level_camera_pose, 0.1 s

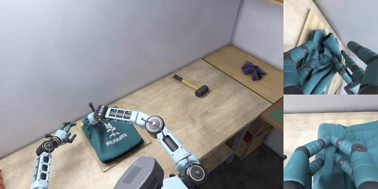R -363 1036 828, -51 77 39, 75 18 64, 0, tips 19 -4 131, 19 5 132, -19 9 130, -19 -8 130. L -463 1024 754, 28 44 85, 13 -90 42, 56, tips 18 36 131, 19 -36 131, -19 -36 131, -19 37 131. Base. Camera 2049, -3 71 71, 100 5 0
R409759457449577539575518564000t500500500i500500500m500500500r500500500 L384756438528544585513410542056t500500500i500500500m500500500r500500500 B500500500

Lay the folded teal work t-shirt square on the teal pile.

R412758458447578534573521565000t500524484i500463472m500469478r500531478 L384756439528544585513410542057
